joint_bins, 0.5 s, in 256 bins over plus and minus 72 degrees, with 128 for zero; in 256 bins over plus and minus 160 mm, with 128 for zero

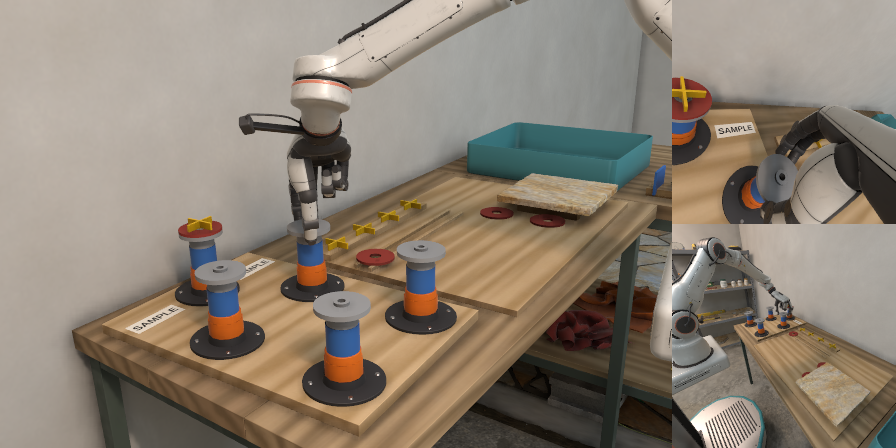R joints -20 38 82 -62 67 79, 746 117 960, 1 0 -100, 59 -81 0, 67, tips 21 20 177, 34 109 178, 9 107 178, -14 60 80, -31 59 73. Torso joints 541. Base. Camera 151 1050 1355, 47 -81 -34, -87 -49 -4

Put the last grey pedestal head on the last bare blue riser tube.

129 123 129 130 130 121 144 128 121 128 128 135 128 128 136 128 128 128 130 128 127 129 128 128 128 128
